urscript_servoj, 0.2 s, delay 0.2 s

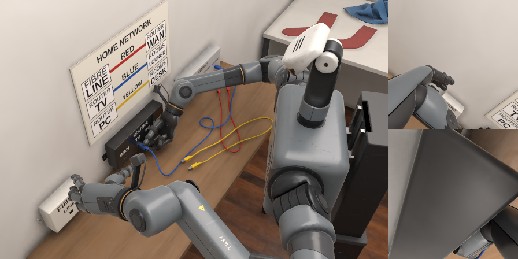R joints 11 63 -24 106 -87 52 -43, 526 -135 59, 48 87 -12, -10 -9 -99, 4, tips 16 36 123, 24 57 124, 6 56 124, -14 43 56. L joints -44 91 66 136 98 -42 93, 492 247 367, 28 -82 -49, -91 -39 13, 96, tips 17 13 122, 29 -106 123, 6 -107 125, -18 -107 121. Torso joints 675. Base. Camera 188 758 1077, 14 -69 -71, -98 -19 0
servoj([0.1988, 1.0966, -0.4110, 1.8538, -1.5140, 0.9016, -0.7577]) # right
rq_move(244) # right
set_thumb([0.016, 0.036, 0.123]) # right
set_index([0.024, 0.057, 0.124]) # right
set_middle([0.006, 0.056, 0.124]) # right
set_ring([-0.014, 0.043, 0.056]) # right
servoj([-0.7615, 1.5930, 1.1490, 2.3775, 1.7120, -0.7321, 1.6200]) # left
rq_move(0) # left
set_thumb([0.017, 0.013, 0.122]) # left
set_index([0.029, -0.106, 0.123]) # left
set_middle([0.006, -0.107, 0.125]) # left
set_ring([-0.018, -0.107, 0.121]) # left
set_torso([0.675])
set_base([0.000, 0.000, 0.0000])

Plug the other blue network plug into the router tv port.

servoj([0.2049, 1.0933, -0.4129, 1.8448, -1.5064, 0.9099, -0.7659]) # right
rq_move(236) # right
set_thumb([0.016, 0.033, 0.123]) # right
set_index([0.024, 0.059, 0.125]) # right
set_middle([0.006, 0.057, 0.124]) # right
set_ring([-0.013, 0.043, 0.056]) # right
servoj([-0.7620, 1.5972, 1.1467, 2.3748, 1.7112, -0.7295, 1.6207]) # left
set_base([0.000, 0.000, -0.0001])
